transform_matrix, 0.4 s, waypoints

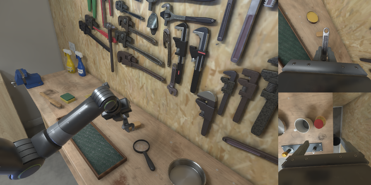R 641 -234 219, 0 0 -100, 0 -100 0, 110. L 614 397 202, 56 27 -79, 76 -55 35, 19. Camera 271 -99 669, 57 65 -50, 76 -65 1
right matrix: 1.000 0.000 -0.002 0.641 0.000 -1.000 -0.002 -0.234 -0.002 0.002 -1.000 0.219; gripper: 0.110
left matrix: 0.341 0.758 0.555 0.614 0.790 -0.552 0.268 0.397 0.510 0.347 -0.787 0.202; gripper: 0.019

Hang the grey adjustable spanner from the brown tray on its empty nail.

right matrix: 1.000 0.000 -0.002 0.641 0.000 -1.000 -0.003 -0.234 -0.002 0.003 -1.000 0.218
left matrix: 0.315 0.451 0.835 0.683 0.517 -0.820 0.247 0.351 0.796 0.354 -0.491 0.285; gripper: 0.000
